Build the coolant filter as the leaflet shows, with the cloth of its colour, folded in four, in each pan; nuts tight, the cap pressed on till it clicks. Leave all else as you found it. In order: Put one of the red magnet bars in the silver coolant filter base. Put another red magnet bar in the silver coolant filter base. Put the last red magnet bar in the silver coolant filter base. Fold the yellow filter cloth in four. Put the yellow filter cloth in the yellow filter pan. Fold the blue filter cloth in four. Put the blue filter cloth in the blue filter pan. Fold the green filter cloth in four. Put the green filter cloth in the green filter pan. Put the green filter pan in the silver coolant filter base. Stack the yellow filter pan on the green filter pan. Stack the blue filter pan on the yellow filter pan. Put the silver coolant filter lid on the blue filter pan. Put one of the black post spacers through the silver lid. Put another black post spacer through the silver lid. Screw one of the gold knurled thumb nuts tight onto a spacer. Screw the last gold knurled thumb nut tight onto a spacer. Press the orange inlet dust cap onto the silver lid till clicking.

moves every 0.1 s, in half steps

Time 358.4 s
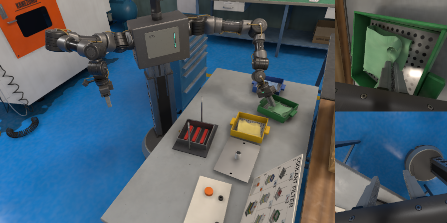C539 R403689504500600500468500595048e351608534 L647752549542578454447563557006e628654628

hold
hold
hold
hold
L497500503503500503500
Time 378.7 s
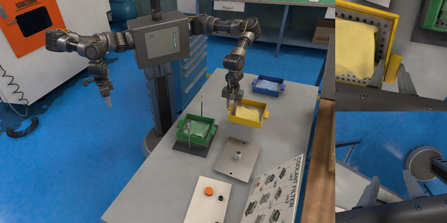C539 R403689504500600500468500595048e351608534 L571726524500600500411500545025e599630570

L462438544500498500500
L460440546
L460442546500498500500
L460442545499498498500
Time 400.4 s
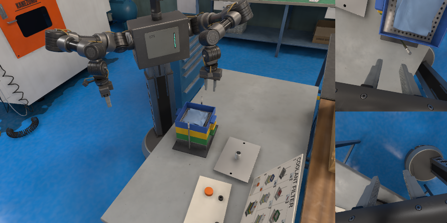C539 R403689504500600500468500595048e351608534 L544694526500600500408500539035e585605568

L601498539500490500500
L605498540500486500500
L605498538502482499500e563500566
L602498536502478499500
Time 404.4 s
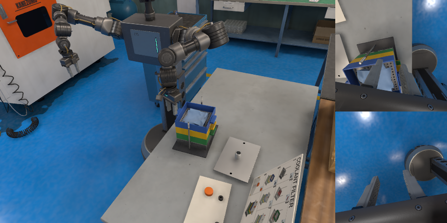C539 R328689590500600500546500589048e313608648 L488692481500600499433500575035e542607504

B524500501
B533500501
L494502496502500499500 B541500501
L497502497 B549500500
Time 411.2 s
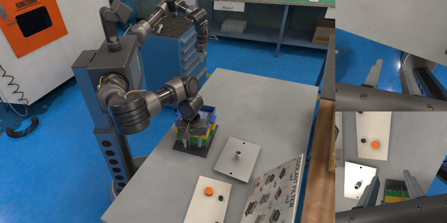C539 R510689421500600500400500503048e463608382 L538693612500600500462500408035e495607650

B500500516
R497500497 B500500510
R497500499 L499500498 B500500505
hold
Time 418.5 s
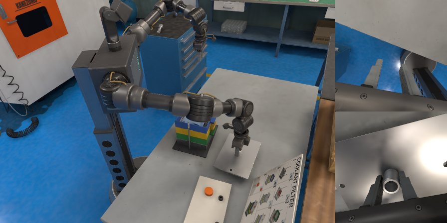C539 R569746454500600500550500587031e518649434 L536693615500600500464500407035e491607653

R494432508
R495430512502498499500
R495426518
R495420525500496500500
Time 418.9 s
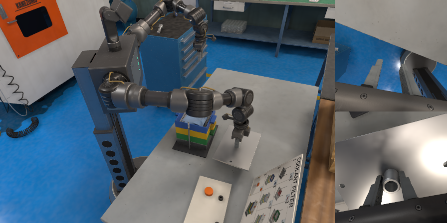C539 R568731457500600501549499587031e517640431 L536693615500600500464500407035e491607653

R495418531500494500500
R496420535500494500500e499444517
R493422538500494500500e499438521
R488426540500494500500e496438520
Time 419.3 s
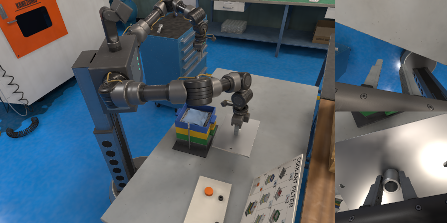C539 R567715464500600500545500589031e517629434 L536693615500600500464500407035e491607653

R482428542500494500500e490436516
R469436541500494500500e489442512
R459444543e486450502
R448452542500496500500e484454497
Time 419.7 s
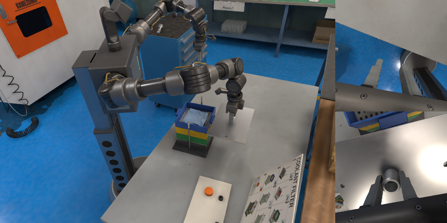C539 R560703473500600500542500591031e515617436 L536693615500600500464500407035e491607652

R444458541e483452499
R441464540500498500500e485458499
R438470543500498500500e487468500
R438476543e491478499
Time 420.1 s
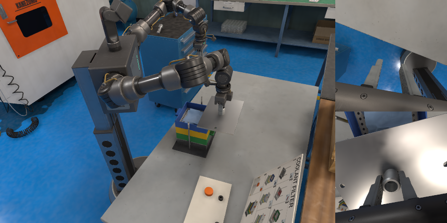C539 R548697482500600500540500591031e511609436 L536693615500600500464500407035e491607652

R438480541500498500500e494484502
R441486538e495486504
R444492535e498492507
R447496532e500496506
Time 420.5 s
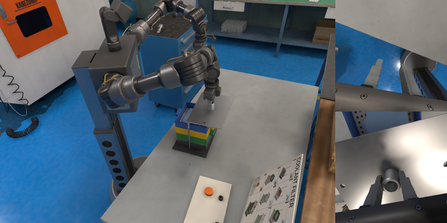C539 R537695489501600500540500592031e511606436 L536693615500600500464500407035e491607653

R447496532e501494508
R447498530e501494510
R446498528e500494513
R450498527e502498514
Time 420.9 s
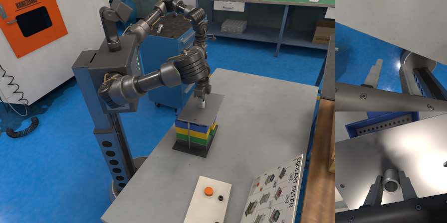C539 R525695495501600500540500592031e511606439 L536693615500600500464500407035e491607653

R457500524e502496514
R466502519e502498514
R475506512e503502510
R485512507e506508504
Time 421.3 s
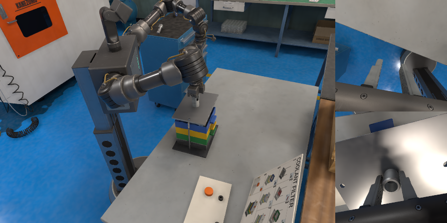C539 R519697499500600500540500592031e512606441 L536693615500600500464500407035e491607652

R494516502e506510500
Re503506501
hold
R500496500
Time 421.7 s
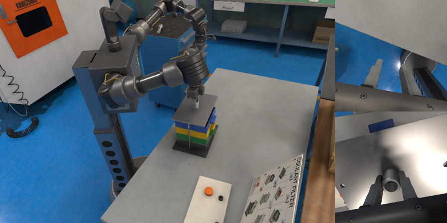C539 R519699499500600500540500592031e513608442 L536693615500600500464500407035e491607653

hold
hold
R498498501
R496502501
R496506501
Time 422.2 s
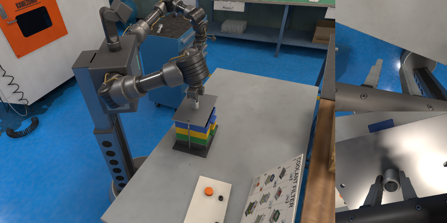C539 R518700499500600500540500592031e513608442 L536693615500600500464500407035e491607652

R497508499
R497508499
R498508501
hold
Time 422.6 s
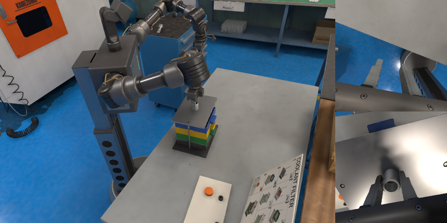C539 R518702499500600500540500592031e514610442 L536693615500600500464500407035e491607652

R500498500
hold
hold
R500506500
R500516500
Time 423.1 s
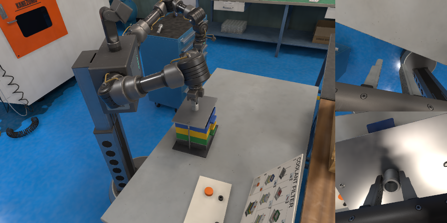C539 R518703499500600500540500592031e514611443 L536693615500600500464500407035e491607652

R498520501
R497518499
R497512499
R498508501
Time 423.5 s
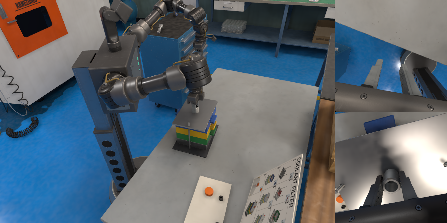C539 R518708499500600500540500592031e515614443 L536693615500600500464500407035e491607652

R498506501
R500506500
R500506500
R500506500
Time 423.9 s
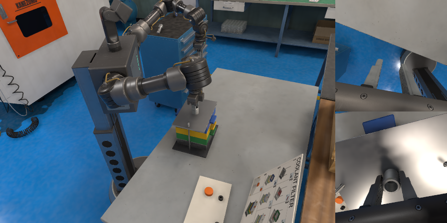C539 R518709499500600500540500592031e516616443 L536693615500600500464500407035e491607653

hold
hold
R500502500
R500502500500498500514
hold
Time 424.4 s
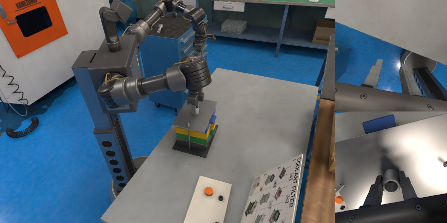C539 R518709499500600500539500592031e516616443 L536693615500600500464500407035e491607653

R498500501
hold
hold
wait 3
R500482500e494480500
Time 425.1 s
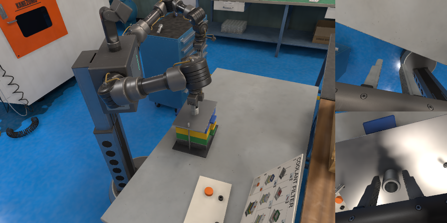C539 R518709499500600500539500592045e516616443 L536693615500600500464500407035e491607652

R500462500
R500444500
R501438496
R513456481500490500500
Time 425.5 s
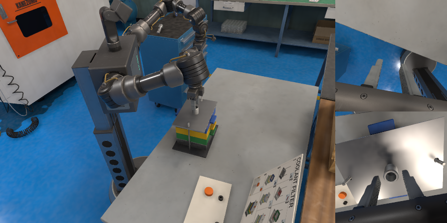C539 R518699499500600500539500592045e513608442 L536693615500600500464500407035e491607653

R526482464500478500500
R538496450500468500500
R543500444500464500500
R544500440500462500500
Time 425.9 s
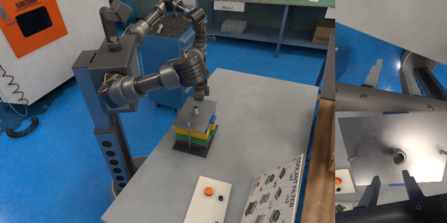C539 R525697490500600500520500598045e510607434 L536693615500600500464500407035e491607653

R543500438500460500500e484498457
R537504431500460500500e481498456
R530508425500462500500
R523514415500462500500
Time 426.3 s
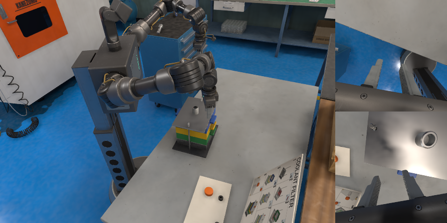C539 R533698476500600500492500600045e506607424 L536693615500600500464500407035e491607653

R517518408499462498497
R510524402499462498500
R506528401500462500500
R501534399500462500500e466520440
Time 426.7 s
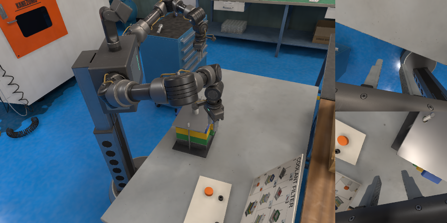C539 R536702456500600501465499594042e501611411 L536693615500600500464500407035e491607653

R498538398500464500500e462518441
R497540398499464498500
R495542399499466498500
R496544403500466500497e466542446
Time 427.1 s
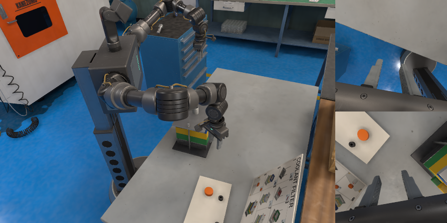C539 R536711435500600501442499582042e493616399 L536693615500600500464500407035e491607653

R497548404498468501500e469554449
R497552406498468501500e468554454
R498556410499470498500e471548463
R503554423499474498500e478548471
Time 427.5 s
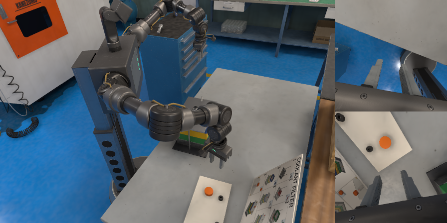C539 R535721416500600501426499567039e486627389 L536693615500600500464500407035e491607653

R506552433499478498500
R507552445500480500500e494540489
R508554453500482500500e501540496
R507556462498486501500e503538497
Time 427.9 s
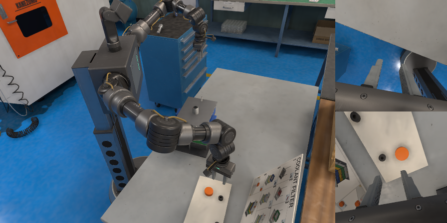C539 R536733403500600501416499555039e485636386 L536693615500600500464500407035e491607653

R508558466497488499500e506532500
R506560473499490498500
R504560480500494500500
R503550491
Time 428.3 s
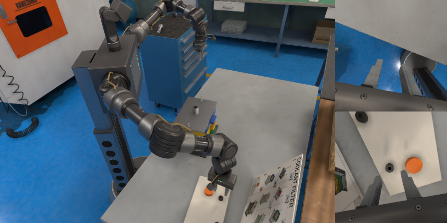C539 R538745397500600500413499549039e487643388 L536693615500600500464500407035e491607653

R501540497
R498534501
R498530501
R498530501
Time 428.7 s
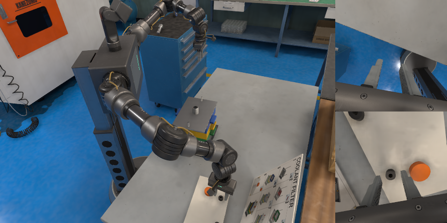C539 R538753397499600500413499549039e489647389 L536693615500600500464500407035e491607653

R500528500
R500518500
hold
hold
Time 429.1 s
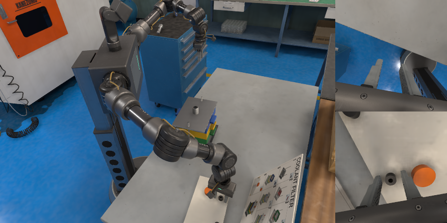C539 R538757397500600500413499549039e489650390 L536693615500600500464500407035e491607653

hold
hold
R500500500500498500495
hold
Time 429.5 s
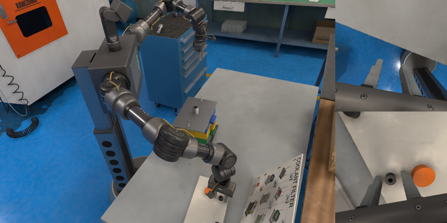C539 R538757397500600500413500549039e489650390 L536693615500600500464500407035e491607653

hold
hold
R500500500500500500495
hold
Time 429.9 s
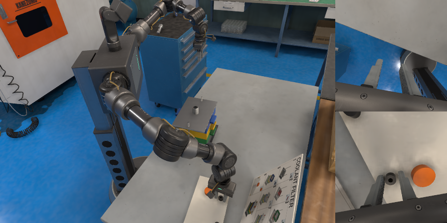C539 R538757397500600500412500548029e489650390 L536693615500600500464500407035e491607653

R500500500500500500495
hold
R500498500500500500495
hold
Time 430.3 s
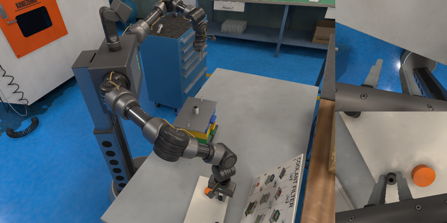C539 R538757397500600500412500548021e489650390 L536693615500600500464500407035e491607653

R500500500500500500495
hold
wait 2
R498482501
R499464503
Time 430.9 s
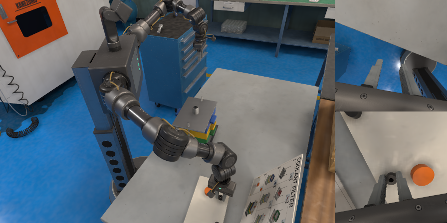C539 R538755397500600500412500548021e489649390 L536693615500600500464500407035e491607653

R500446506
R499438511
R504426524
R510424539
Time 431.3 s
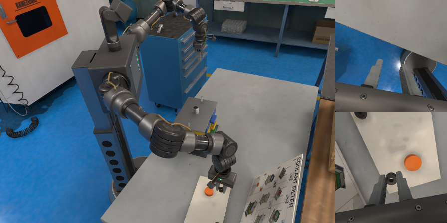C539 R538741401500600500412500548021e487642387 L536693615500600500464500407035e491607653

R518424557
R526428574
R530436585500500500500e534462535
R531444589e542464545
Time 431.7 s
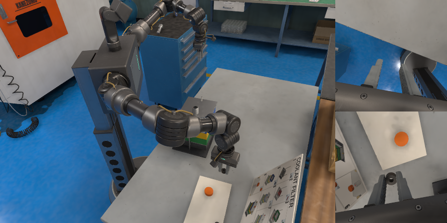C539 R543727416500600500412500548021e491634392 L536693615500600500464500407035e491607653

R531448591e543468549
R532452593e545472555
R531456595e544474557
R529458598e543476562
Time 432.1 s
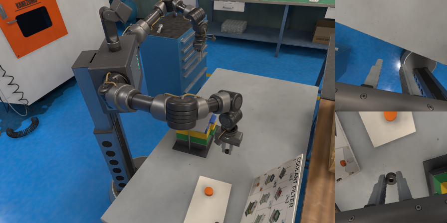C539 R550717435500600500412500548021e500628403 L536693615500600500464500407035e491607652

R526460599e540472565
R524462600e538462574
R520464601e535464577
R516464602e533474576
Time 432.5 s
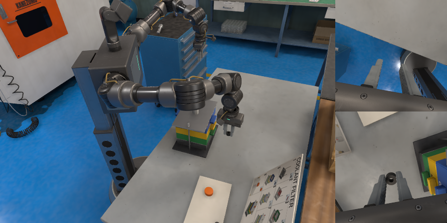C539 R555709456500600500412500548021e508621418 L536693615500600500464500407035e491607652

R508464603e528476573
R502464602e520464575
R487468597502504499500e513464567
R474470590500506500500
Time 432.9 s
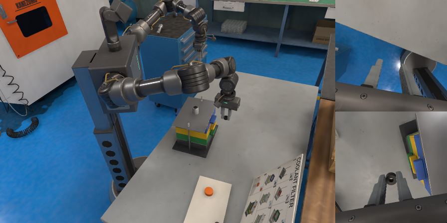C539 R554703475500600500413500549021e513614433 L536693615500600500464500407035e491607652

R464470585500512500500
R459474581500518500500e501470548
R454478578502524499500e498468547
R452480579501524502500
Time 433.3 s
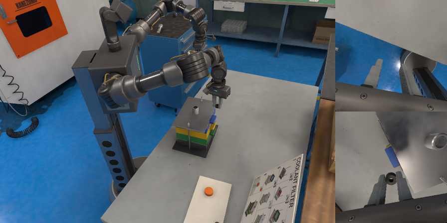C539 R545697494501600500421500561021e513609443 L536693615500600500464500407035e491607652

R452484579501524502500
R454486578500522500500
R459490574502516499500e499480555
R463492567500512500500e495476556
